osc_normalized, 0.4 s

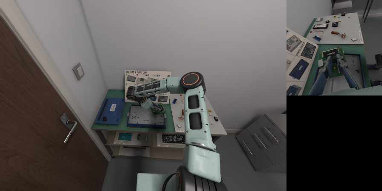R 552 43 106, 20 -65 -73, -95 -31 1, 19. Base. Head 2 43. Camera 3 138 753, 73 3 -68, 3 -100 0

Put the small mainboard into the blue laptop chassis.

[0.113, 0.464, -0.064, -0.003, -0.009, -0.419, 0.84, 0.000, 0.000, 0.000, 0.000, 0.000]
